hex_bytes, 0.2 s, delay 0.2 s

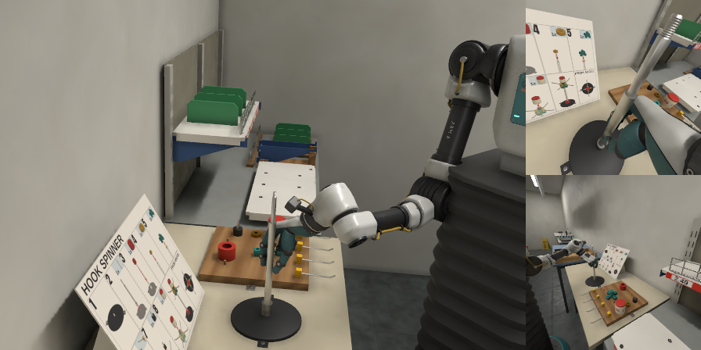R 56 636 1100, -28 94 -21, -57 1 82, 21, tips 15 29 124, 23 65 125, 7 64 126, -10 41 62, -22 40 56. Base. Camera 764, 2 35 93, 100 -6 0

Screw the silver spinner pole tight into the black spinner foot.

8048058039A08003ABCBA8008008008008008007F38028018017F880C800800800800800800
